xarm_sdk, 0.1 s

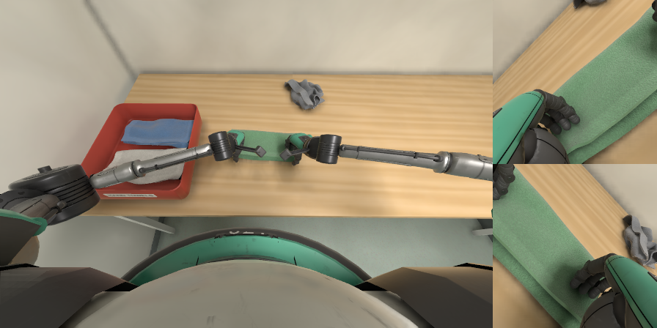R 434 -174 823, 3 -1 -100, 98 18 3, 54, tips 15 12 125, 21 81 126, 4 81 125, -12 82 122, -27 84 110. L 449 30 822, 5 0 -100, -98 19 -5, 54, tips 15 -12 125, 21 -81 126, 4 -81 125, -12 -82 122, -28 -84 109. Base. Head 0 57. Camera 92 0 1355, 49 0 -87, 0 -100 0
right.set_servo_cartesian([433.6, -173.6, 823.0, 178.3, 0.8, 100.4])
right.set_gripper_position(474)
right.move_thumb(15.1, 12.5, 124.6)
right.move_index(21.0, 81.1, 125.6)
right.move_middle(3.7, 81.0, 125.1)
right.move_ring(-12.5, 81.9, 121.6)
right.move_little(-27.4, 83.5, 109.6)
left.set_servo_cartesian([449.0, 30.4, 821.7, -177.1, 0.4, -100.7])
left.set_gripper_position(478)
left.move_thumb(14.9, -12.1, 124.7)
left.move_index(21.1, -81.2, 125.6)
left.move_middle(3.8, -81.0, 125.4)
left.move_ring(-12.1, -82.1, 121.8)
left.move_little(-27.8, -83.7, 109.3)
base.move(0.0, 0.0, 0.0)
head.move(0.0, 57.2)

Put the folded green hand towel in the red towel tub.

right.set_servo_cartesian([436.4, -173.1, 821.6, 178.5, 0.7, 100.5])
right.set_gripper_position(385)
right.move_thumb(15.1, 17.4, 124.6)
right.move_index(21.0, 76.2, 125.6)
right.move_middle(3.7, 76.0, 125.1)
right.move_ring(-12.5, 76.9, 121.6)
right.move_little(-27.4, 80.6, 109.6)
left.set_servo_cartesian([451.0, 29.9, 819.9, -177.4, 0.4, -100.7])
left.set_gripper_position(390)
left.move_thumb(14.9, -17.0, 124.7)
left.move_index(21.1, -76.2, 125.6)
left.move_middle(3.8, -76.1, 125.6)
left.move_ring(-12.1, -77.1, 121.7)
left.move_little(-27.8, -78.8, 109.3)
base.move(-0.2, 0.0, 0.0)
